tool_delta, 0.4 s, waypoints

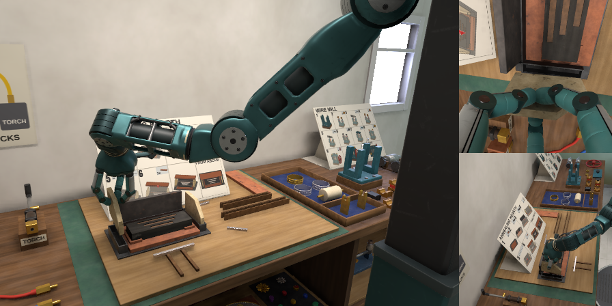R -279 379 787, -14 98 17, 5 18 -98, 6, tips 0 -7 148, 7 4 148, -17 10 152. Base. Camera 1320, 1 30 95, 100 -3 0

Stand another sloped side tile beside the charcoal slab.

R502503518500500500499t500511493i482489485m529483480 B500500500
